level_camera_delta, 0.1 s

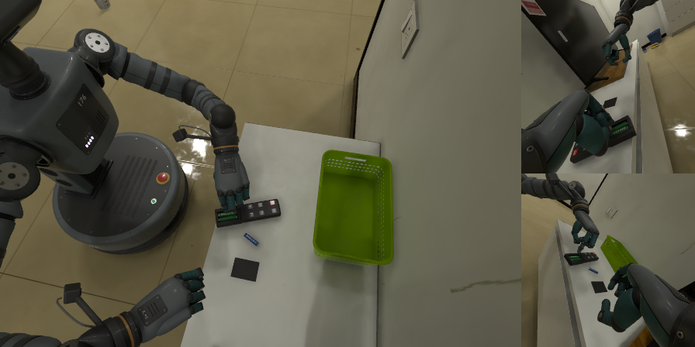R -154 622 64, 27 94 21, 73 -34 59, 10, tips 18 29 106, 18 65 108, 6 43 74, -10 40 66, -21 39 60. L -98 666 255, -1 91 -41, -20 40 89, 0, tips 22 -44 80, 17 -48 125, 6 -44 74, -10 -40 66, -22 -39 60. Camera 714, -2 88 47, 100 2 0

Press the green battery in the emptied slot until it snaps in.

R500500500500500500501t500500500i500500500m500500500r500500500l500500500 L500500500500500500500t500500500i500500500m500500500r500500500l500500500
